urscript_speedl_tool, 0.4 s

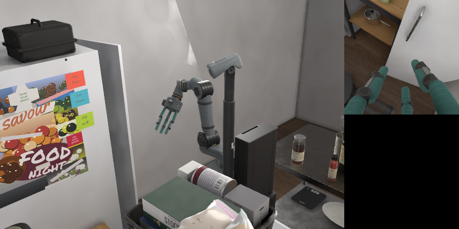R -109 930 1840, -45 73 -52, -74 -63 -24, 54. Base. Camera 2078, -2 41 91, 100 5 0

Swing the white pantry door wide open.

speedl(in_tool([0.034, 0.068, 0.187, -0.66, 0.19, 0.21]), a=5)
rq_move(147)
set_base([0.000, 0.000, 0.000])
